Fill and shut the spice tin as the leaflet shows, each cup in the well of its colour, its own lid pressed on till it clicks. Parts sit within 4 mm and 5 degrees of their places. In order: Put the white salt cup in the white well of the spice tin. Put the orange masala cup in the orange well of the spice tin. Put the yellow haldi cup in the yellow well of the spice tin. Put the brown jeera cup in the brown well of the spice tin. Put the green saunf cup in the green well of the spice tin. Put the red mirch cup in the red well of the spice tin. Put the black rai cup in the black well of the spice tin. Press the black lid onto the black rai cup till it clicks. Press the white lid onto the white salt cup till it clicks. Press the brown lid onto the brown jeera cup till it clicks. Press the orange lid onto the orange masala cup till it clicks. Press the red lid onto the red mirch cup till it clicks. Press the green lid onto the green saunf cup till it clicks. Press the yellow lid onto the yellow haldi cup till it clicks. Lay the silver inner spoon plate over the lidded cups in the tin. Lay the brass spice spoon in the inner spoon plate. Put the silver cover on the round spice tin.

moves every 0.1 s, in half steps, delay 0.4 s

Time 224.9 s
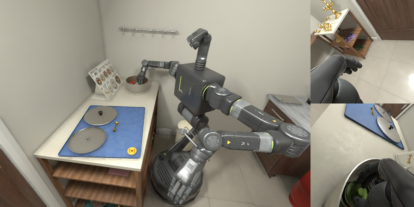C534 R471672594500600500462500407025t514527624i524567625m507566625r490540566l478538559e549616594 L530645323500600500572500570096t515512623i521394624m504394625r487393622l472396602e627597340

R498438499
R497414493t500499500i500502500m500501500
R498404472
R498412443501496498500t500499500i500501500e506488502
R498442411499492497500
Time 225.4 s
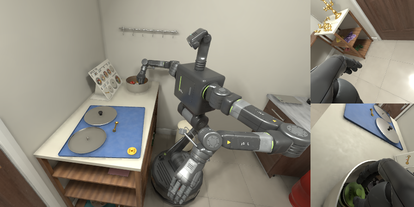C534 R471668594499600500462500407025t515527624i524567625m507567625r490540566l478538559e549616594 L530645323500600500572500570096t515512623i521394624m504394625r487393622l472396602e627597340

R499474390498492499500
R499494378498492499500
R499498378500490500500e500502500
R498498377500490500500e487504501
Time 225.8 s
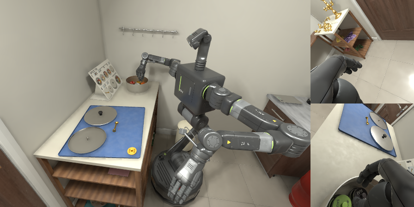C534 R471653589500600501463500407027t515526624i524568625m507568625r490540566l478538559e550612594 L530645323500600500572500570096t515512623i521394624m504394625r487393622l472396602e627597340

R497498378497490501500
R498500377497490501500
R499500378497490501500
R499500378500492500500e446488501
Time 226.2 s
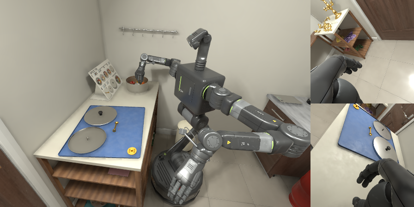C534 R471649563500600501470501405027t515526624i524568625m507568625r490540566l478538559e550612594 L530645323500600500572500570096t515512623i521394624m504394625r487393622l472396602e627597340

R497500378500492500500e432486499
R497500378499490502500e423482495
R497500378497490501500e412474490
R498498377497490501500
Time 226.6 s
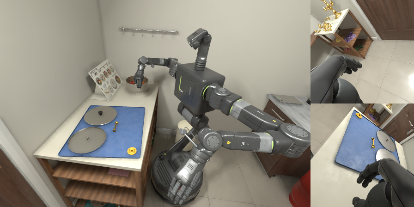C534 R471649539500600501476501403027t515526624i524568625m507568625r490540566l478538559e544610595 L530645323500600500572500570096t515512623i521394624m504394625r487393622l472396602e627597340

R497500378498492499500
R498498380500492500500
R498500377499490502500
R498500377499490502500
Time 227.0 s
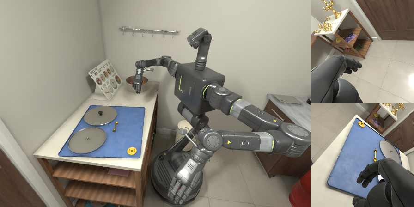C534 R471649515500600501482501402027t515526624i524568625m507568625r490540566l478538559e528606594 L530645323500600500572500570096t515512623i521394624m504394625r487393622l472396602e627596340

R498500377497490501500
R497498378497492501500
R495498380499492502500
R497498378499490502500e405468391
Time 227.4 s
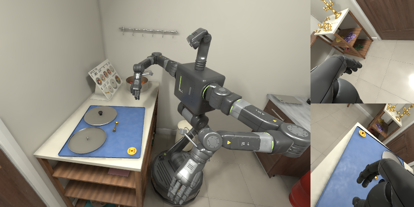C534 R471649491500600501489501401027t515526624i524568625m507568625r490540566l478538559e505598587 L530645323500600500572500570096t515512623i521394624m504394625r487393622l472396602e627596340

R498500377500490500500e414470382
R497500378498492499500e429474378
R497498378497492501500e441482381
R497500381499490502500e452488379
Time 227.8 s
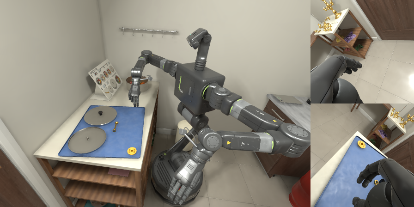C534 R471649467500600501495501400027t515526624i524568625m507568625r490540566l478538559e483591570 L530645323500600500572500570096t515512623i521394624m504394625r487393622l472396602e627596340

R497498381499490502500e462494379
R498500380499490502500e472498376
R498502380497492501500e481506377
R499512382497492501500e488514380
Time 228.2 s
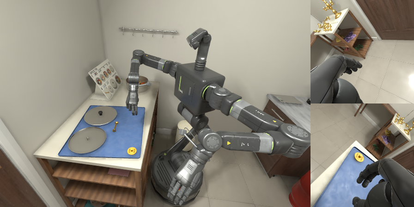C534 R471649446501600501501501400027t515526624i524568625m507568625r490540566l478538559e468586546 L530646323500600500572500570096t515512623i521394624m504394625r487393622l472396602e627596340

R498520384497492501500
R499538390499492502500
R498554401499492502500
R497570423499494502500
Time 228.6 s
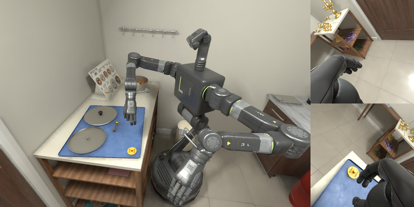C534 R471650422500600501508501400027t515526624i524568625m507568625r490540566l478538559e462585521 L530646323500600500572500570096t515512623i521394624m504394625r487393622l472396602e627597340

R496578449497496501500e513552443
R497568476
R496546495
R496520502499500502500
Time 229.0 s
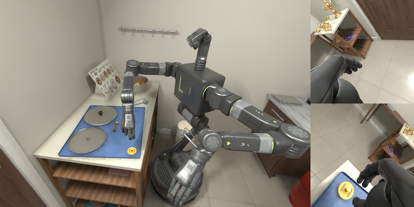C534 R471658397500600501514501401027t515526624i524568625m507568625r490540566l478538559e462592499 L530646322500600500572500570096t515512623i521394624m504394625r487393622l472396602e627596340

hold
hold
hold
hold
